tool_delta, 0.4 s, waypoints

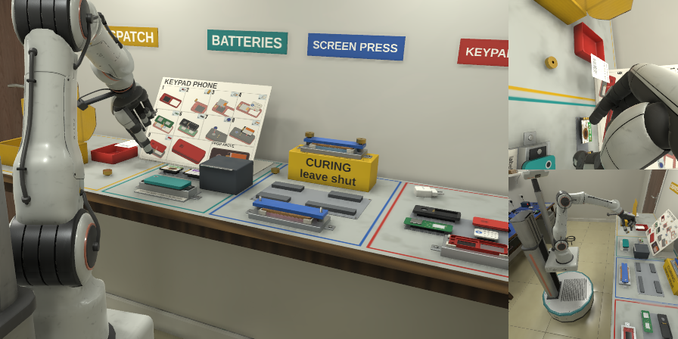R -303 344 1363, 42 89 19, -43 1 90, 29, tips 21 32 177, 21 101 178, 9 62 105, -14 57 94, -30 56 84. Base. Camera 463, 1 29 96, 100 -2 0

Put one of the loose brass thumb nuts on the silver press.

R564604476484501470501t500500500i500500500m500500500r500500500l500500500 B500500500
